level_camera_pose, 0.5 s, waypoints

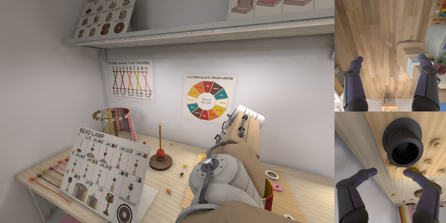R 282 515 689, -29 93 22, -60 0 -80, 57, tips 0 -37 136, 0 37 136. L -514 296 -284, 0 100 0, 36 0 93, 126, tips 0 75 146, 0 -74 147. Base. Head -69 19. Camera 550, 0 33 95, 100 0 0
R571629422471593522440500420057t500500500i500500500 L372574179500600500536500593126t500500500i500500500 B500500500 E500500

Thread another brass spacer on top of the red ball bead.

R571634422469593520446500416038t500512494i500492494 E500501
